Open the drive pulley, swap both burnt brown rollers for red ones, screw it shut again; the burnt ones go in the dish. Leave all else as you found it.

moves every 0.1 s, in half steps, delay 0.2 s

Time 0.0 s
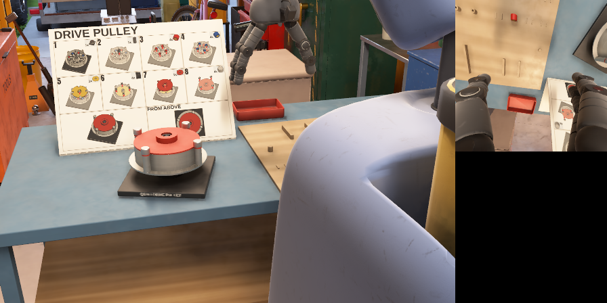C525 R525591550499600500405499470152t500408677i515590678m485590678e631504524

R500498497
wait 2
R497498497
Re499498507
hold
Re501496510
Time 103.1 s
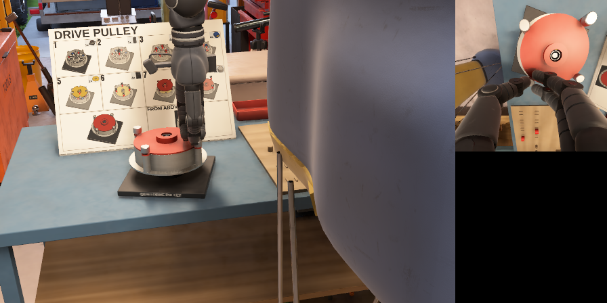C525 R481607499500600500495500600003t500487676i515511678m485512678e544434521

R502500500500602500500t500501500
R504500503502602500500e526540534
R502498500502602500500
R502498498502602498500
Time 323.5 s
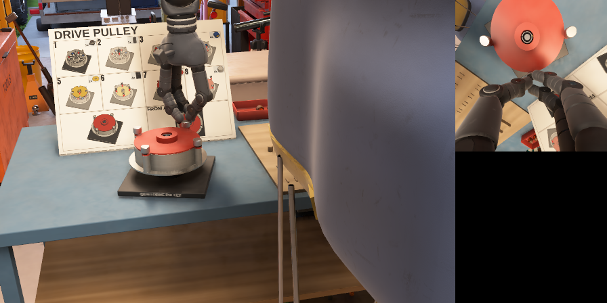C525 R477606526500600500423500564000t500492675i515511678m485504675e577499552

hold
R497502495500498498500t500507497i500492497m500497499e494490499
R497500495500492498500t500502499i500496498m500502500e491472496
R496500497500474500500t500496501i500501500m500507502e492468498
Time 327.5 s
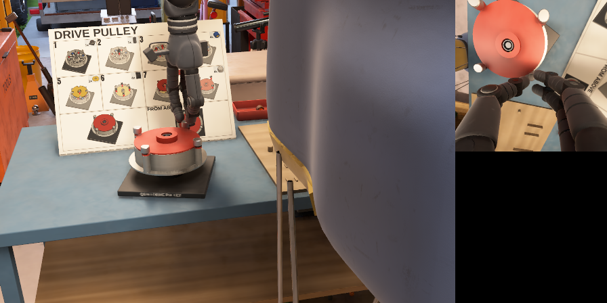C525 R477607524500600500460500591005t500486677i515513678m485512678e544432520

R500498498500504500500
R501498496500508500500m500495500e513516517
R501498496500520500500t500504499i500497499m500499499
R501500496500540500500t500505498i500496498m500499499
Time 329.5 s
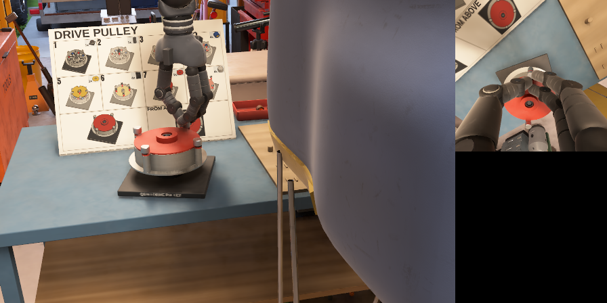C525 R475606522500600500582500443000t500491675i515510678m485505676e564462543

R495502503502604500500e517548516
R497502504502604500500
R499502504500606498500e510546510
R501502504500606500500
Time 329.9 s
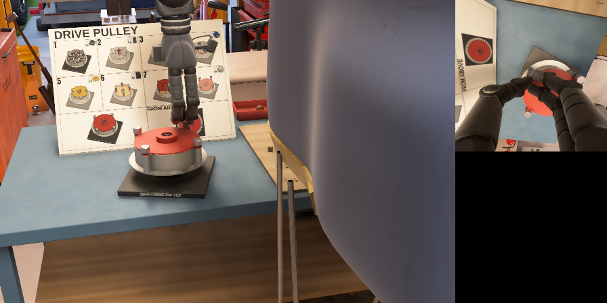C525 R474606523500600500520500402000t500491675i515510678m485504676e567472547

R502502502500604500500
R504502503502604500500e514544509
R504502501502604498500
R506502499500602498500
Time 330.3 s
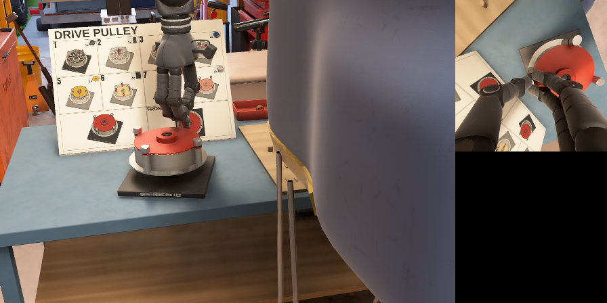C525 R474606525500600500446499416000t500491675i515510678m485504676e571481549

R506502499500600500500e513536505
R507502497500600500500
R507502495500600498500
R505502495500598498500
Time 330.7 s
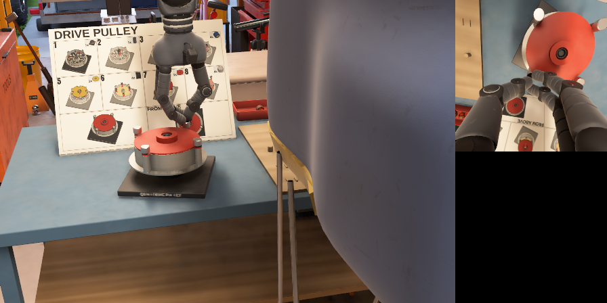C525 R475606526500600500403500475000t500491675i515510678m485504676e574488551

R506502493500598498500e508534502
R506502493500594500500e505528503
R504502493502560500500
R501502494
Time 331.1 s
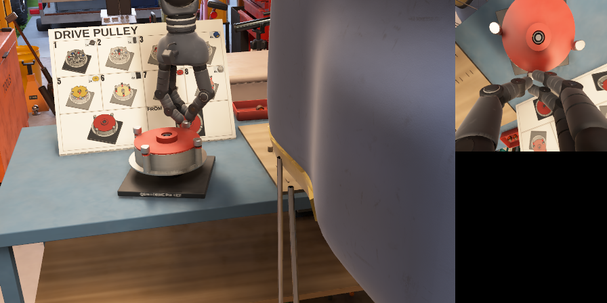C525 R476606526500600500411500546000t500492675i515511678m485504676e577495551

R499502496500504498500
hold
hold
R499500496500496500500t500508496e498492500
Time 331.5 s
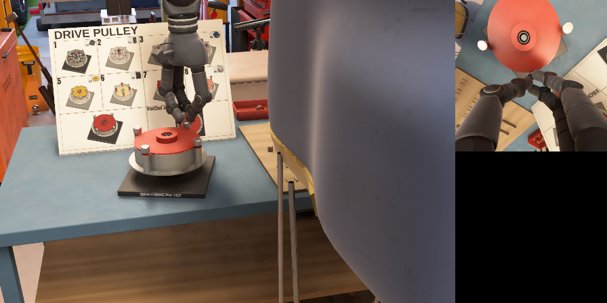C525 R477606526500600500427500568000t500492675i515511678m485504676e578497552

R499500496500490500500t500505497i500493497m500499499e494474499
R496500497500472500500t500499500i500498499m500505501e492472498
R496498497500452500500t500494502i500501500m500508502
R494498499500428500500t500493502i500502500m500507502
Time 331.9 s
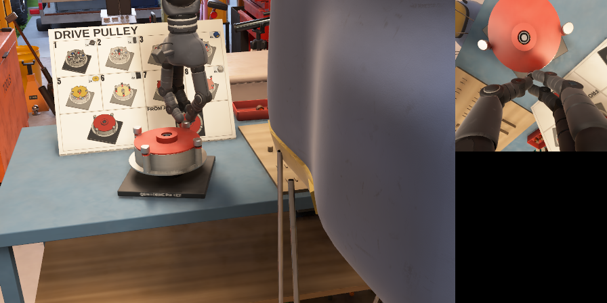C525 R477606526500600500425500566000t500492675i515511678m485504676e577494551

R492498498500410500500i500502501
R492498498498402500500
R493496496500400500500t500500501
R491496496500398500500t500501500e481464492
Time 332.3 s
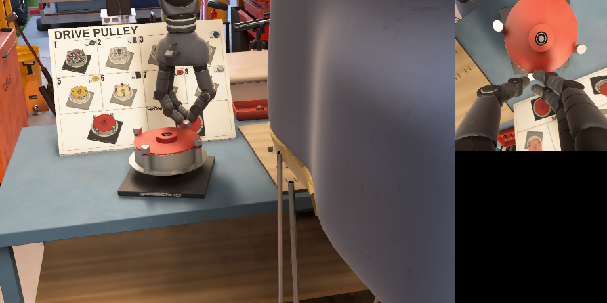C525 R476607526500600500403500523004t500486676i515513678m485512678e575490551

R491498492500398500500e476462489
R493496493500398500500e480464490
R496498491500398500500e484466491
R495498493500398500500e486466491
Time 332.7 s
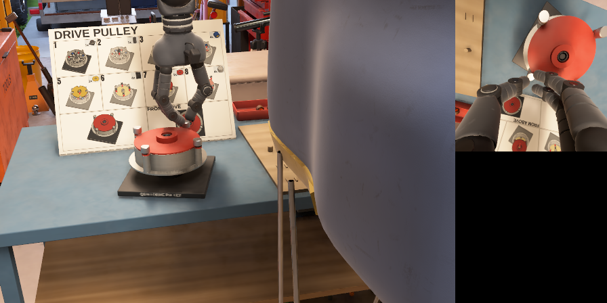C525 R474606526500600500413500450005t500486677i515513678m485512678e571482549

R496498491498398500500
R498498491498398500500e484464489
R498498491500398500500e480460486
R500496490500398500500e484460487
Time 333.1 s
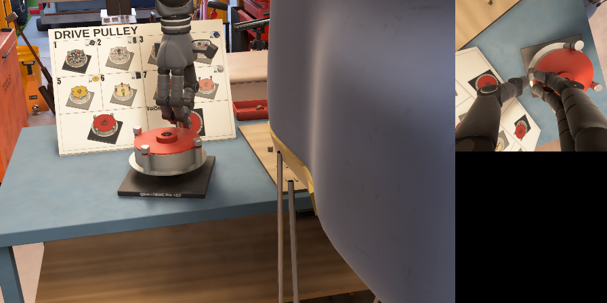C525 R474607524500600500462500408004t500486677i515513678m485512678e568474547

R502498490498398500500e486462487
R504498493498396500500e485460485
R506498493498394500500e483458482
R506498493500394502500e485458483
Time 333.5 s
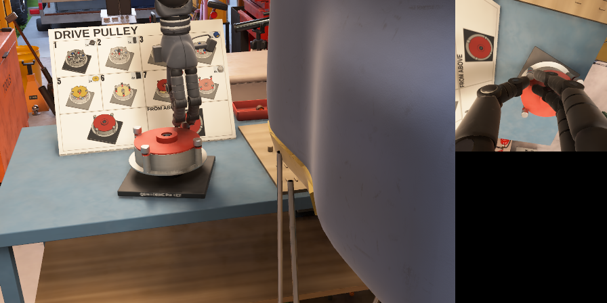C525 R474606523500600500544500410004t500486676i515513678m485512678e564465544

R507496495500394502500e486458481
R507498495500394500500
R507498497498396500500
R504496501498398500500
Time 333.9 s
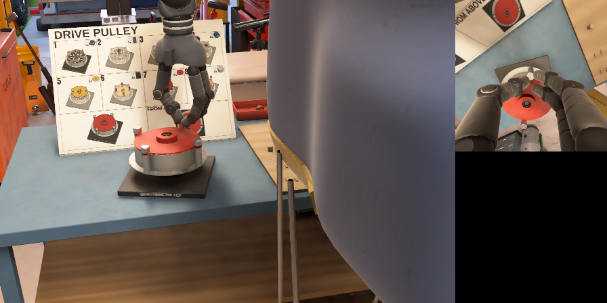C525 R475607522500600500595500468004t500486676i515513678m485512678e560455540

R506496501500398500500e475460472
R506496501500398500500
R504498503500396500500
R504498503498394500500e473466470
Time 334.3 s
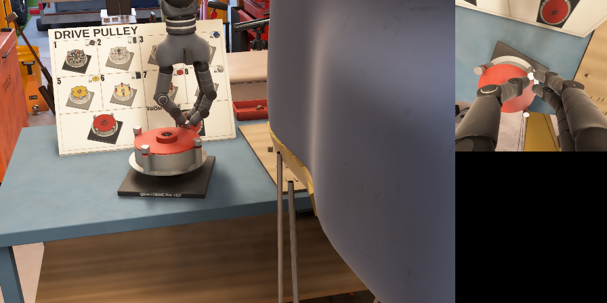C525 R477607522500600500591500542004t500486676i515513678m485512678e556446534

R501498504498394500500
R501498506500394500500
R499500506500394500500e465470462
R499500504498394500500
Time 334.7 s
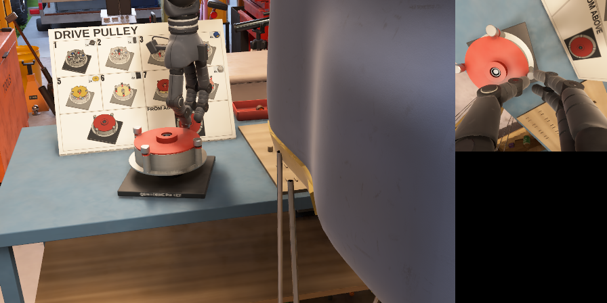C525 R478607523500600500535500594004t500486676i515513678m485512678e550438527

R497498504498416500500
R500498502500458500500
R500498500i500499499
hold
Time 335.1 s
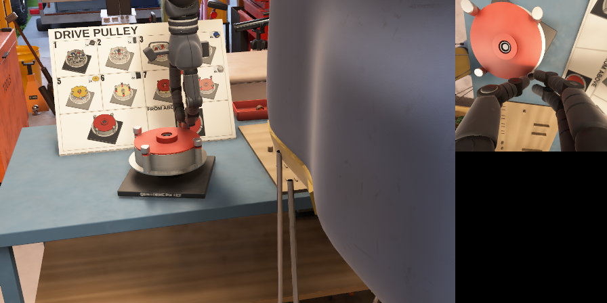C525 R477607524500600500464500593004t500486676i515514679m485512678e543431519

hold
R501500496500502500500i500496500m500496500
R499500496500506500500e514518519
R499500496500518500500i500501500m500496500e531532539
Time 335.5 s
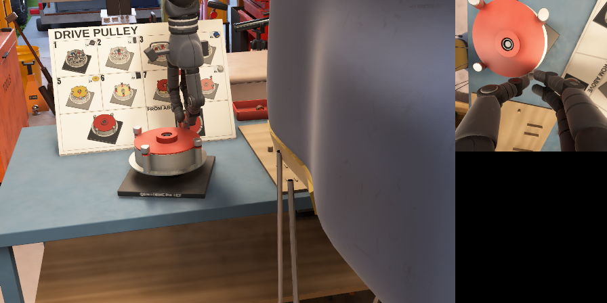C525 R477607525500600500460500592004t500486676i515513678m485512678e543431519

R501500494500536500500t500502499i500498499m500499499e544546554
R504500493500562500500t500505498i500496498m500499499e547556559
R504500493500582500500m500499499e541552549
R502500492502596498500e531548539
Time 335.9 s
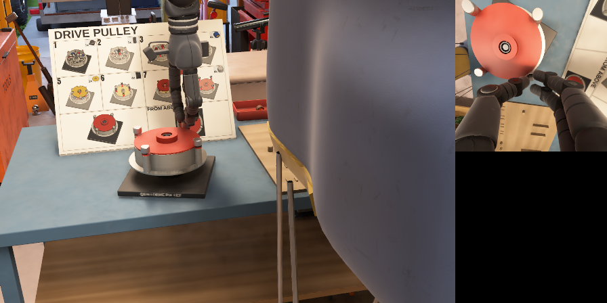C525 R477607524500600500473500596001t500486676i515512678m485508678e548436525

R500500490502602498500e526548534
R498500487500604500500t500503499i500497499m500499499e524548531
R496500489500604500500t500503499i500496499m500498499
R496502489500604498500t500503499
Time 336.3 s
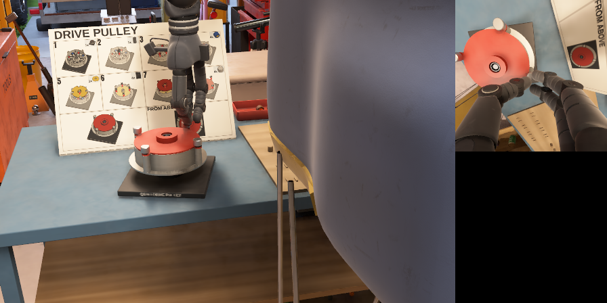C525 R477607523500600500538500593000t500489675i515510677m485508677e556445534

R494502491500604498500t500503499i500495499m500498500
R492502490500604500500t500504498i500494498m500498499
R491502492502606500500t500505498m500497499e514552521
R491502494500606498500e507548516
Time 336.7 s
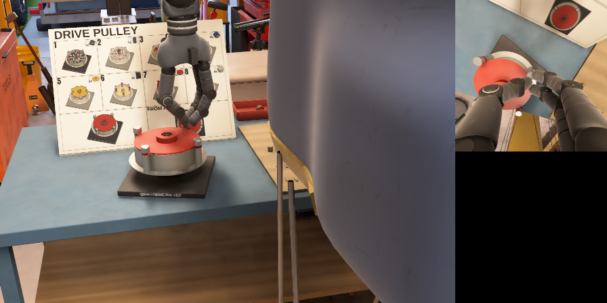C525 R477607522500600500587500550000t500491675i515510677m485506676e561454540

R491502496500604498500t500506497i500493497m500497499e509548516
R492502498500604500500t500507497i500492497m500497499e513550517
R492502498500604500500t500508496m500496498
R494502501500598500500t500509496i500491496
